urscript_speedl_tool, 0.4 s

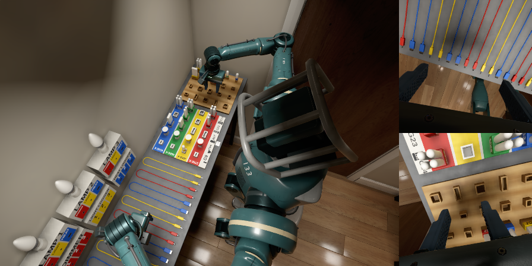R 26 904 750, 0 100 0, -93 0 37, 48. L -214 812 68, 0 100 0, 27 0 96, 110. Base. Camera 1045, -3 87 48, 100 4 0

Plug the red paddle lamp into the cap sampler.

speedl(in_tool([-0.205, 0.055, 0.007, 0.03, -0.01, 0.02]), a=5) # right
rq_move(144) # right
speedl(in_tool([0.000, 0.000, 0.000, 0.00, 0.00, 0.00]), a=5) # left
rq_move(0) # left
set_base([0.000, 0.000, 0.000])
